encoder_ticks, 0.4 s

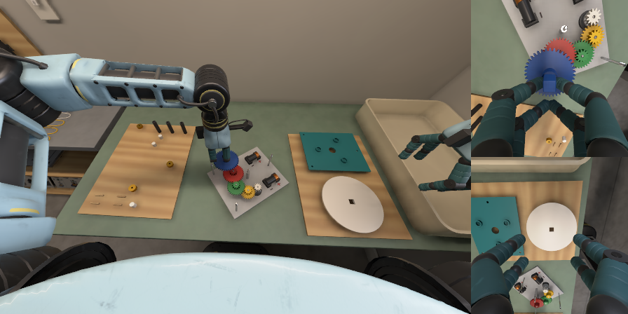R joints 127 102 -102 125 -81 115 26, 311 -415 1039, 0 0 -100, -100 0 0, 64, tips 19 -40 131, 19 40 131, -19 40 131, -19 -40 131. L joints 105 31 -101 114 -80 83 -87, 392 63 950, 0 2 -100, -98 -21 0, 10, tips 19 13 130, 19 -13 131, -19 -5 130, -19 5 130. Torso joints 663. Base. Camera 123 2 1350, 55 2 -84, 4 -100 0
3496,3205,893,3475,1126,3353,2349,64,19,-40,131,19,40,131,-19,40,131,-19,-40,131,3242,2400,894,3340,1139,2989,1055,10,19,13,130,19,-13,131,-19,-5,130,-19,5,130,663,0,0,2048

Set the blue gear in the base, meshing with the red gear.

3497,3205,893,3476,1128,3353,2351,64,19,-40,130,19,40,131,-19,40,131,-19,-40,131,3193,2235,903,3242,1113,2963,997,0,19,-2,124,19,11,118,-19,15,117,-19,-16,117,663,0,0,2048
